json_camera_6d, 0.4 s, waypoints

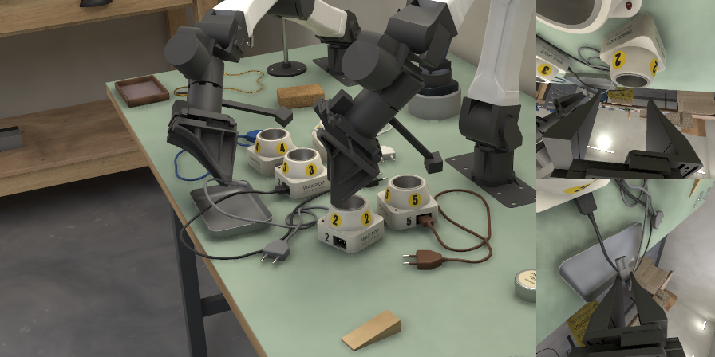R -65 -2 1397, -4 93 -37, 32 -34 -89, 17. L 99 13 1281, -65 69 33, 0 43 -90, 75. Camera 1470, -7 -89 -44
{"right": {"position": [-0.065, -0.002, 1.397], "rotation": [0.948, 0.151, 0.280, 0.315, -0.336, -0.887], "gripper": 0.017}, "left": {"position": [0.099, 0.013, 1.281], "rotation": [0.760, 0.587, 0.278, -0.001, 0.428, -0.904], "gripper": 0.075}}

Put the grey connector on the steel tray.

{"right": {"position": [-0.053, 0.017, 1.388], "rotation": [0.958, 0.161, 0.237, 0.282, -0.373, -0.884], "gripper": 0.007}, "left": {"position": [0.072, -0.003, 1.295], "rotation": [0.922, 0.286, 0.261, 0.081, 0.515, -0.853], "gripper": 0.075}}
